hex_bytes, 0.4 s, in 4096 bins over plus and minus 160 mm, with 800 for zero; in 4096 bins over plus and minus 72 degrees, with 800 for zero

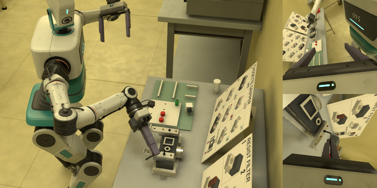R 37 1155 997, 42 47 -78, 27 -88 -39, 4. L -144 1008 1607, 5 63 -77, -93 32 20, 128. Base. Camera 1269, -1 65 76, 100 2 0

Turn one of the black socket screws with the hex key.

8027DF7C380675885BFFD800800800800800800000800800800
